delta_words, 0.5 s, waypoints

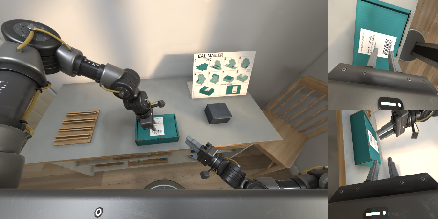R 114 538 226, -71 7 70, -1 -100 9, 25. L -55 547 312, 25 97 3, 10 1 -100, 29. Base. Head 0 53. Camera 664, 0 80 61, 100 0 0

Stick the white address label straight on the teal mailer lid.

R near 1 tipaway 0 open 5 L left 104 up 36 near 19 tipaway 0 B500500500
